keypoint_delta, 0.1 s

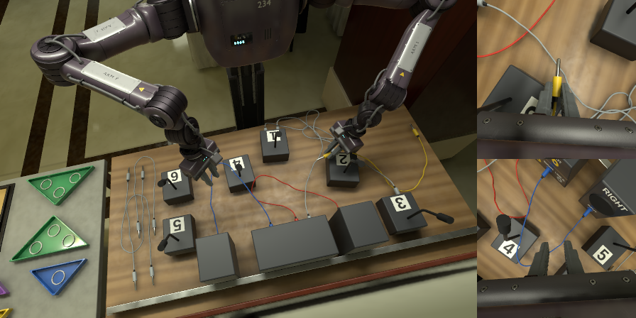R -145 723 319, 19 96 -19, -53 -7 -84, 23. L 256 879 469, -41 90 -15, -38 -2 92, 12. Base. Camera 976, -8 88 46, 100 9 0

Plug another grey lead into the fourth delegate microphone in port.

R451495508510498525529501515 L455504480510499465509499492 B500500500
